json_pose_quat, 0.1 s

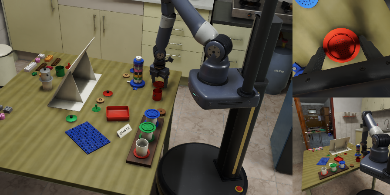R 283 -235 796, -10 -10 -99, -70 71 0, 76. Base. Camera 669 1357 1813, -16 -81 -57, -99 15 5
{"arm": {"position": [0.283, -0.235, 0.796], "rotation": [0.064, 0.379, -0.923, 0.026], "gripper": 0.076}, "base": [0.000, 0.000, 0.000]}

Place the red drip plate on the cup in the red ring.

{"arm": {"position": [0.283, -0.234, 0.818], "rotation": [0.064, 0.383, -0.921, 0.026], "gripper": 0.073}}
